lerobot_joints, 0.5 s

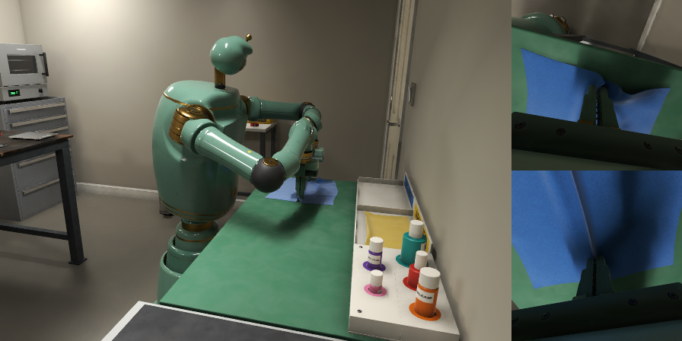R joints 81 26 -74 116 124 -131 43, 421 -74 877, 0 0 -100, 100 1 0, 2. L joints 96 37 -90 121 -130 108 -39, 418 120 876, 0 -1 -100, 100 1 0, 4. Torso joints 241. Base. Camera 598 -1286 1316, -26 92 -28, 96 27 1
{"right_j1.pos": 81.2, "right_j2.pos": 25.8, "right_j3.pos": -73.6, "right_j4.pos": 116.3, "right_j5.pos": 123.6, "right_j6.pos": -131.4, "right_j7.pos": 43.3, "right_grip.pos": 2, "left_j1.pos": 96.3, "left_j2.pos": 36.8, "left_j3.pos": -90.3, "left_j4.pos": 121.2, "left_j5.pos": -130.3, "left_j6.pos": 107.8, "left_j7.pos": -39.2, "left_grip.pos": 4, "t1.pos": 241.1, "forward.pos": 0.0, "left.pos": 0.0, "turn_left.pos": 0.0}

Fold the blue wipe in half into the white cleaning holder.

{"right_j1.pos": 83.8, "right_j2.pos": 25.9, "right_j3.pos": -74.0, "right_j4.pos": 116.4, "right_j5.pos": 126.2, "right_j6.pos": -131.2, "right_j7.pos": 44.0, "right_grip.pos": 0, "left_j1.pos": 97.9, "left_j2.pos": 36.7, "left_j3.pos": -89.4, "left_j4.pos": 121.3, "left_j5.pos": -128.8, "left_j6.pos": 109.2, "left_j7.pos": -39.8, "left_grip.pos": 0, "t1.pos": 241.5, "forward.pos": -0.1, "left.pos": 0.2, "turn_left.pos": 0.0}
